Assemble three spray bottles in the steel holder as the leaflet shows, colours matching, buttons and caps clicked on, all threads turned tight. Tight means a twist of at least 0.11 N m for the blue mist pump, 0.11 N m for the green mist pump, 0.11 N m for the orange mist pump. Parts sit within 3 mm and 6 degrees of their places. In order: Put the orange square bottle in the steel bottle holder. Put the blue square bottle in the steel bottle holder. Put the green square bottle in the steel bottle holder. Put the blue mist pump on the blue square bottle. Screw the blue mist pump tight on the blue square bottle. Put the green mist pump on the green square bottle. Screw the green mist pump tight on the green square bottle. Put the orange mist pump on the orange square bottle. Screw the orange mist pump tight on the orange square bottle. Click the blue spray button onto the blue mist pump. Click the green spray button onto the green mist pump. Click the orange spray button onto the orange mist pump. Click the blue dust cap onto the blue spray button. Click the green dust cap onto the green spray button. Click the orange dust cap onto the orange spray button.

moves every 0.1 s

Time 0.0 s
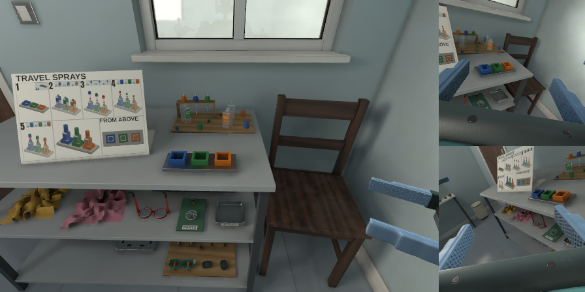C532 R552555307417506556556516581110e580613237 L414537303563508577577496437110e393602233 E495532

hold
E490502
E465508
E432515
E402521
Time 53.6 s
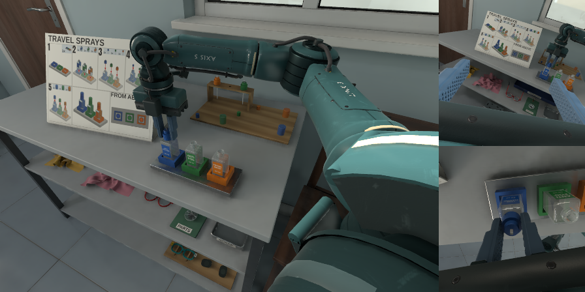C539 R464581363499600500594501465024e538534351 L388535242506508600600496494110e412600173 E459540

R500501501500519500500
R500501500501519500500
R500501500501526500500e499497500
R500501501500540500500
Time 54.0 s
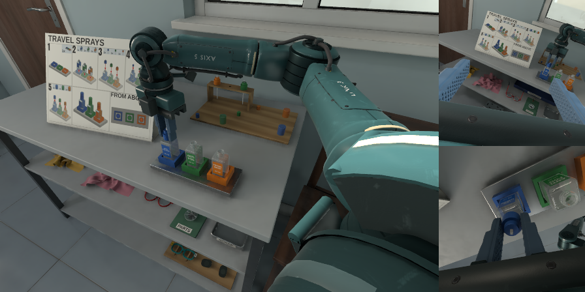C540 R464581363499600501575501434024e538533351 L388535242506508600600496494110e412600173 E459540

R500501501500543500500
R500501501500533500500
R500501500501523500500
R500501500500519500500
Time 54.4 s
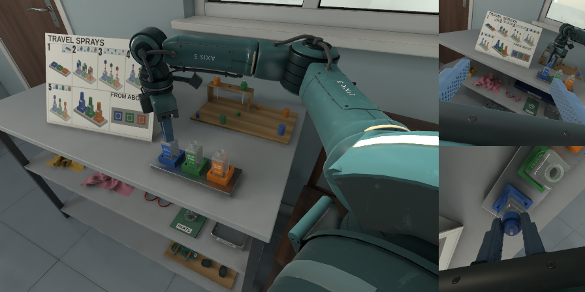C540 R464581363499600500539501408024e538533351 L388536242506508600600496494110e412600173 E459540

R500501501500518500500
R500501501500518500500
R500501500501514500500
R500501500501507500500
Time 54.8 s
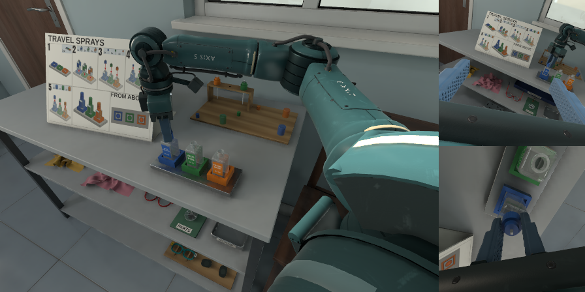C540 R464581363499600500517500402024e538533351 L388536242506508600600496494110e412600173 E459540

hold
hold
R500501501500499500511
hold
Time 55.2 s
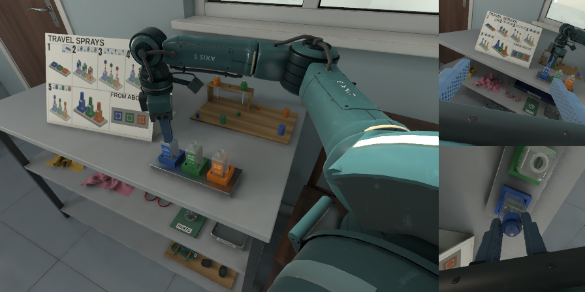C540 R464581363500600500517500401031e538533351 L388536242506508600600496494110e412600173 E459540

hold
R500500499500500500500
R500500499500497500500
R500500500500479500500
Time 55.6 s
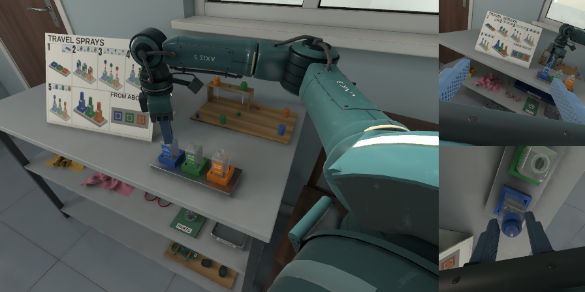C540 R464582363500600500522500402035e538533351 L388535242506508600600496494110e412600173 E459540

R500499501500459500500e502497499
R500500500500450500500 Le498501499
R500499500500448500500
R500499500500447500500
